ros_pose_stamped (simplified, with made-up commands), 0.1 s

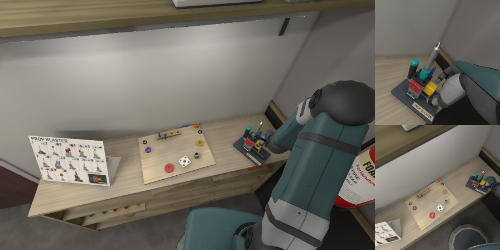R 561 -112 178, 17 19 -97, 83 -55 4, 25, tips 15 19 125, 15 74 126, 7 44 74. Base. Head 11 51. Camera 14 187 927, 61 12 -78, 19 -98 0
pose: {position: {x: 0.5613, y: -0.1116, z: 0.1779}, orientation: {x: -0.872, y: -0.471, z: -0.123, w: 0.044}}
gripper: {position: 0.0248}
thumb: {thumb_x: 0.0148, thumb_y: 0.0194, thumb_z: 0.1248}
index: {index_x: 0.0153, index_y: 0.0744, index_z: 0.1257}
middle: {middle_x: 0.0067, middle_y: 0.0440, middle_z: 0.0737}
base: {forward: 0.0000, left: 0.0000, turn_left: 0.000}
head: {pan: 0.189, tilt: 0.895}

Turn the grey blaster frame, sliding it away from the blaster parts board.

pose: {position: {x: 0.5572, y: -0.1445, z: 0.1354}, orientation: {x: -0.904, y: -0.385, z: -0.175, w: 0.058}}
thumb: {thumb_x: 0.0148, thumb_y: 0.0191, thumb_z: 0.1249}
index: {index_x: 0.0153, index_y: 0.0745, index_z: 0.1257}
middle: {middle_x: 0.0066, middle_y: 0.0441, middle_z: 0.0733}
